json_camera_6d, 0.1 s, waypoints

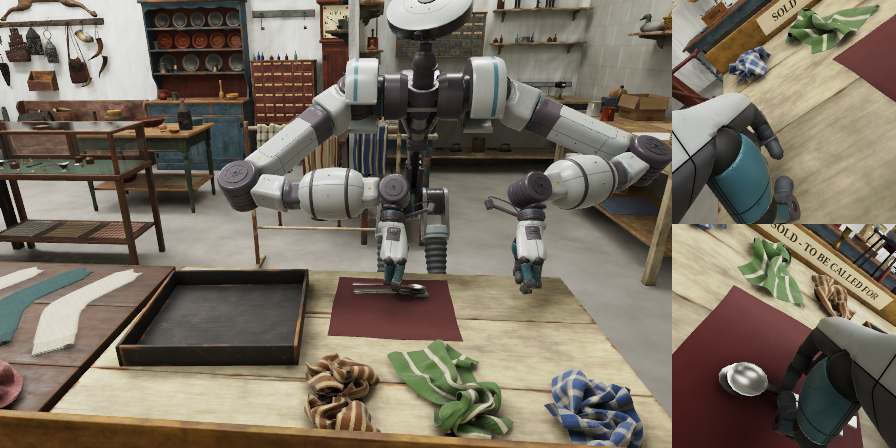R 155 166 1167, 1 93 37, -22 36 -91, 0, tips 24 46 133, 27 69 135, 9 55 81. L 472 161 1136, 2 93 36, 11 -36 93, 13, tips 24 -35 134, 26 -82 135, 8 -54 93. Base. Camera 1402, -2 -93 -36
{"right": {"position": [0.155, 0.166, 1.167], "rotation": [0.975, 0.068, -0.211, -0.221, 0.359, -0.907], "gripper": 0.000, "thumb": [0.024, 0.046, 0.133], "index": [0.027, 0.069, 0.135], "middle": [0.009, 0.055, 0.081]}, "left": {"position": [0.472, 0.161, 1.136], "rotation": [-0.994, -0.019, 0.110, 0.109, -0.358, 0.927], "gripper": 0.013, "thumb": [0.024, -0.035, 0.134], "index": [0.026, -0.082, 0.135], "middle": [0.008, -0.054, 0.093]}, "base": [0.000, 0.000, 0.000]}

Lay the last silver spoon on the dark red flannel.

{"right": {"position": [0.155, 0.171, 1.169], "rotation": [0.977, 0.065, -0.203, -0.212, 0.360, -0.909], "gripper": 0.000, "thumb": [0.025, 0.048, 0.132], "index": [0.028, 0.067, 0.134], "middle": [0.009, 0.055, 0.081]}, "left": {"position": [0.471, 0.162, 1.136], "rotation": [-0.994, -0.026, 0.105, 0.107, -0.355, 0.929], "gripper": 0.013, "thumb": [0.024, -0.035, 0.134], "index": [0.026, -0.081, 0.135], "middle": [0.008, -0.054, 0.092]}, "base": [0.000, -0.001, 0.000]}
